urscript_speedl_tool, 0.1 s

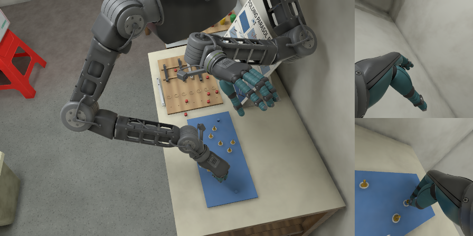R 46 1000 427, 1 100 -1, 84 -2 -54, 0, tips 15 38 125, 16 53 126, 6 43 70, -10 41 62. L 113 543 391, 47 55 -69, -31 84 45, 96, tips 15 12 123, 21 -106 124, 4 -106 125, -13 -107 122. Base. Camera 1048, -9 82 57, 99 11 0

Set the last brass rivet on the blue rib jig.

speedl(in_tool([0.000, 0.000, 0.000, 0.00, 0.00, 0.00]), a=5) # right
rq_move(255) # right
set_thumb([0.000, 0.000, 0.000]) # right
set_index([0.000, 0.000, 0.000]) # right
set_middle([0.000, 0.000, 0.000]) # right
set_ring([0.000, 0.000, 0.000]) # right
speedl(in_tool([0.000, 0.000, 0.000, 0.00, 0.00, 0.00]), a=5) # left
rq_move(0) # left
set_thumb([0.000, 0.000, 0.000]) # left
set_index([0.000, 0.000, 0.000]) # left
set_middle([0.000, 0.000, 0.000]) # left
set_ring([0.000, 0.000, 0.000]) # left
set_base([0.000, 0.000, 0.00])
